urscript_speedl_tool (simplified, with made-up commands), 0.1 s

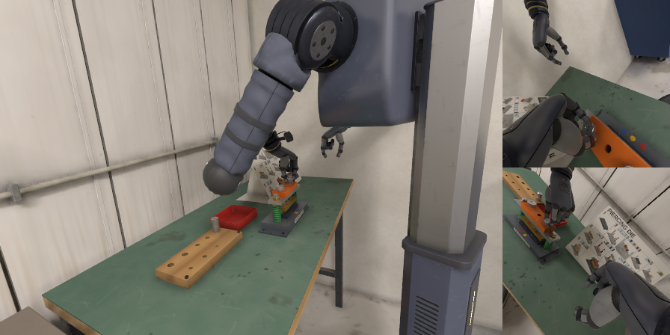R 337 193 1027, 0 100 0, -98 0 21, 23, tips 15 20 124, 15 73 126, 7 44 74, -10 41 66, -21 39 59. L 126 244 873, 1 100 -1, -78 0 -63, 11, tips 16 -29 124, 15 -67 125, 6 -43 69, -10 -41 61, -21 -40 56. Base. Camera 1206, -2 21 98, 100 8 0

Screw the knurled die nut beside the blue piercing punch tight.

right: speedl(in_tool([0.000, 0.000, 0.000, 0.00, 0.00, 0.00]), a=5)
right: rq_move(194)
right: set_thumb([0.000, 0.000, 0.000])
right: set_index([0.000, 0.000, 0.000])
right: set_middle([0.000, 0.000, 0.000])
right: set_ring([0.000, 0.000, 0.000])
right: set_little([0.000, 0.000, 0.000])
left: speedl(in_tool([0.000, 0.000, 0.000, -0.02, -0.02, 1.41]), a=5)
left: rq_move(255)
left: set_thumb([0.001, 0.011, 0.001])
left: set_index([-0.005, -0.009, 0.010])
left: set_middle([0.000, -0.001, -0.011])
left: set_ring([0.000, -0.001, -0.018])
left: set_little([-0.004, 0.001, -0.016])
set_base([0.000, 0.000, 0.00])
